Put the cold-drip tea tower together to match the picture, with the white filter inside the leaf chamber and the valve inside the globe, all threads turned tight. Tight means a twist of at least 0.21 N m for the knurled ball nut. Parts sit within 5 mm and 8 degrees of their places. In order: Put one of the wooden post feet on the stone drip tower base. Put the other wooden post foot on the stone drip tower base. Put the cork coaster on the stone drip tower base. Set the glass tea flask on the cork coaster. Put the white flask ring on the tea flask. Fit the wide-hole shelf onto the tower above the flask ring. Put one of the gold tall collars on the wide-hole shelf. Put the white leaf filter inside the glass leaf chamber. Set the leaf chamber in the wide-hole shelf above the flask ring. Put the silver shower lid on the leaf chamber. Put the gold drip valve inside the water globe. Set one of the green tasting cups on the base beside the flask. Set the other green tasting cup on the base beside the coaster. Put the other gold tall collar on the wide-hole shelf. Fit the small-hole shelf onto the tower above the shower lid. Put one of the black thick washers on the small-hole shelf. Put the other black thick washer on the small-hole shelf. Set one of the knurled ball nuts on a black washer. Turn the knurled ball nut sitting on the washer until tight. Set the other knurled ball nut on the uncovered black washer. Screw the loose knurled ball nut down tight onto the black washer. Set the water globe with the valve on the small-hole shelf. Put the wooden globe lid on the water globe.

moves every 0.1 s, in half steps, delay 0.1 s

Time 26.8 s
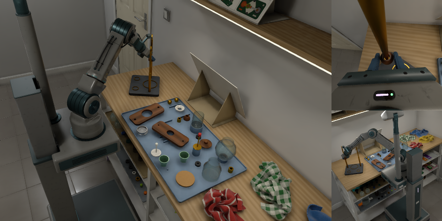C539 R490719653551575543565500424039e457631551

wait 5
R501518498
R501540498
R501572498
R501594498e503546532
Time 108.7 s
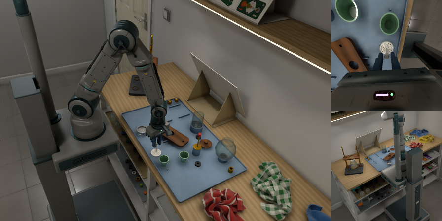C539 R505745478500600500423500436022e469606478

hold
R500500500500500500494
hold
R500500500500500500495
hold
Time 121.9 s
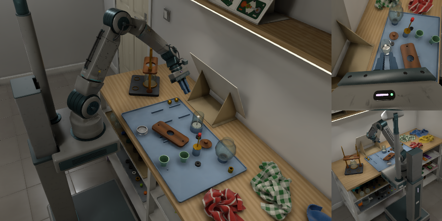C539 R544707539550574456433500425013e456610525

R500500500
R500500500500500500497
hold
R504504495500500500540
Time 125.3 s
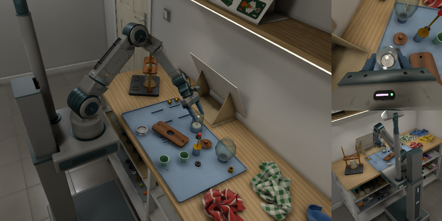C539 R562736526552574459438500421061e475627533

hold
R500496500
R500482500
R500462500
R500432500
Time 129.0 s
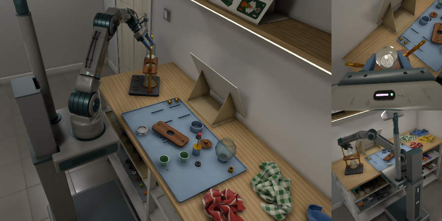C539 R491688630565574486479500402061e437626553

hold
hold
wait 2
R500512497
R501528496
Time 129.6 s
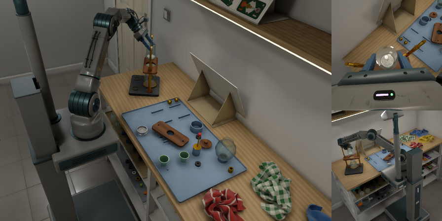C539 R491688630565574486479500402061e437626553

R501540496
R501544498
R500542500
R500534500
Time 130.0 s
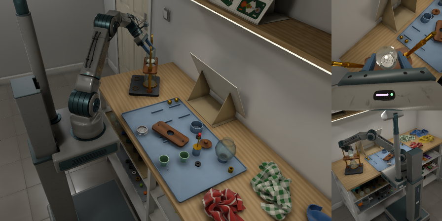C539 R491696630565574486479500402061e438627554

R500524500
R500516497
hold
hold
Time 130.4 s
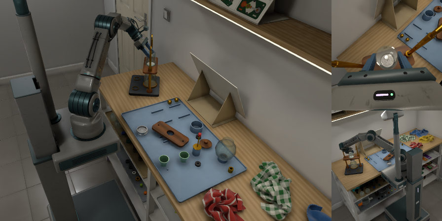C539 R491701630565574486479500402061e438629556

R500498500
hold
R500500500
R500506500
R500510500
R500508500
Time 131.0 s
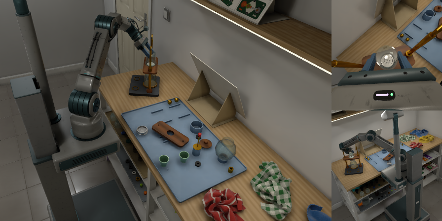C539 R491702630565574486479500402061e438629556

hold
hold
R500500497500500500510
R498500499500500500509
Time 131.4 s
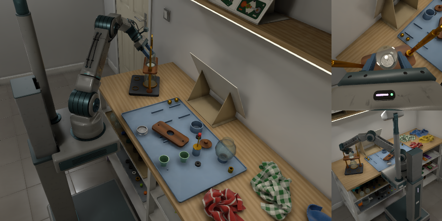C539 R491703630565574486479500402061e438630556

hold
R500500500
R500498500
R492488501
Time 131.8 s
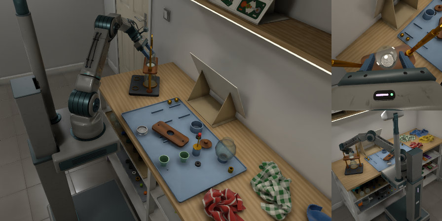C539 R491703630565574486479500402070e438629556

R478474503
R456454504500502500500
R444442497500506500500
R446450471500520500500
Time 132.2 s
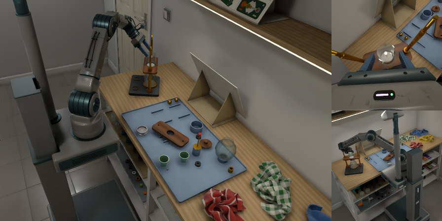C539 R485696630565574486478500402070e436628555

R458470437500536500500
R468490404500550500500
R467500382500562500500
R472510370499568502500
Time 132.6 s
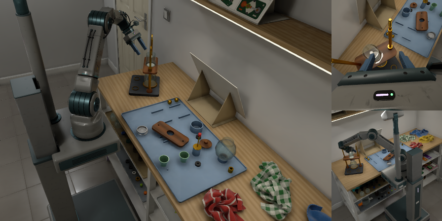C539 R476691616559575469453501412070e432623551

R478520367499570502500
R487532369497568500500
R493542371497568500500
R501552374500566500500
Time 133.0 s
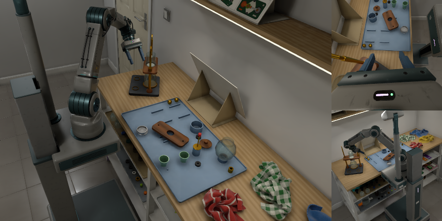C539 R472696589538574445418500443070e433616544

R510560379500564500500
R516566384499560502500
R517570389499558502500
R519572391500558500500e535502491
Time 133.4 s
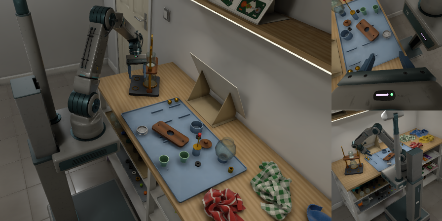C539 R474708565511574434401500484070e438613539

R519572391500558500500
R519570393500556500500
R519570393500556500500
R519570393500556500500
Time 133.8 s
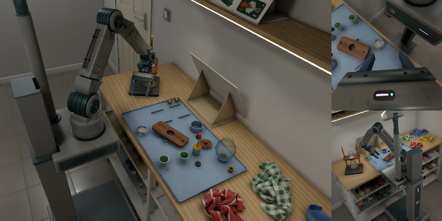C539 R478723543483574435403500525070e447614537

R518570395500556500500
R519564403501552498500
R516556417501546498500
R512540439502532501500
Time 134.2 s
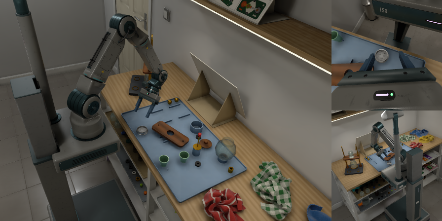C539 R482737522460574446420501560070e461619535

R506526462502520501500
R503512482
hold
hold
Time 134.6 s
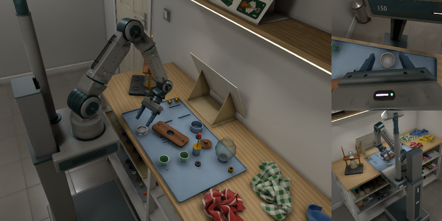C539 R484742514453574452429500570070e469622532

hold
hold
R498516499
R498534499
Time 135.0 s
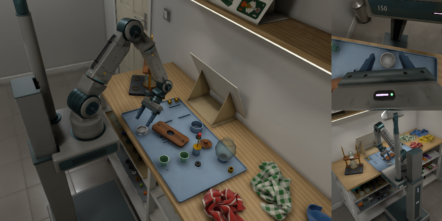C539 R484742515453574452428500570070e469622532

R498552499
R500560500
R498552499
R498536499
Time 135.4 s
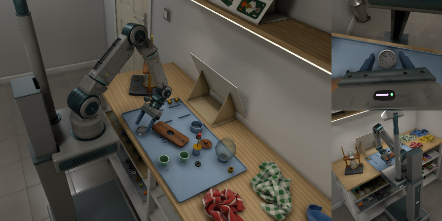C539 R483753514453574452428500570070e473629536

R500516500
hold
hold
hold
R500500500500502500494
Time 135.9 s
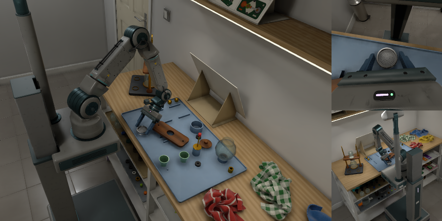C539 R483756514453574452428500570070e476632538

Re495502506
R500500500500500500494
hold
R500502500500500500494
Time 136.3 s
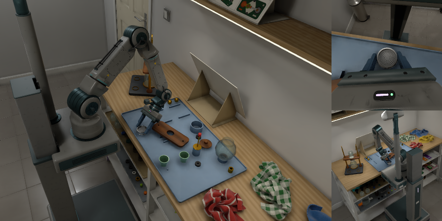C539 R483756514453574452429500570059e475632538

R500502500500500500500
hold
hold
R500492500500500500494
R500476500
